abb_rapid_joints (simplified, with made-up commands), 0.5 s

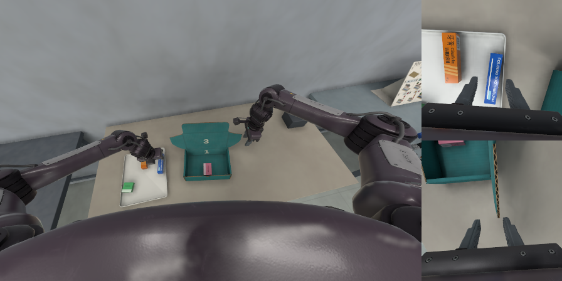R joints 66 43 -82 85 -77 -13 38, 499 -209 166, 0 7 -100, 100 0 0, 40. L joints 44 56 -77 94 -53 -32 121, 455 278 77, 21 3 -98, 13 -99 0, 50. Torso joints 935. Base. Camera 125 -3 790, 52 -3 -85, -5 -100 0
T_ROB_R: MoveAbsJ [66.2,43.0,-82.3,84.7,-76.7,-13.1,38.2], v10, fine, tool0;
T_ROB_R: g_MoveTo 40.2;
T_ROB_L: MoveAbsJ [44.4,56.0,-76.8,94.3,-53.0,-32.4,121.1], v10, fine, tool0;
T_ROB_L: g_MoveTo 50.5;
Set_torso [934.5];
Set_base [0.0,0.0,0.0];

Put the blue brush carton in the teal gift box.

T_ROB_L: MoveAbsJ [44.5,55.8,-76.7,94.4,-53.2,-32.7,121.3], v10, fine, tool0;
Set_base [-0.1,-0.2,0.0];
